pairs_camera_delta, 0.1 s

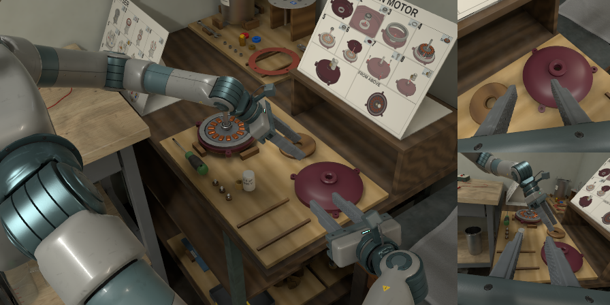R 200 105 1076, -32 -38 87, 93 -29 22, 40. L 184 -17 1406, 73 49 48, 6 65 -76, 61. Base. Camera 1055, -8 -75 -66

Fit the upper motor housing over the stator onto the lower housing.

R: position x=+0 y=+0 z=+0 | L: position x=+55 y=+38 z=-28 rotation rx=+0.5 ry=+1.6 rz=-1.2 grip=+3 | base forward=+0 left=+0 turn_left=+0.0
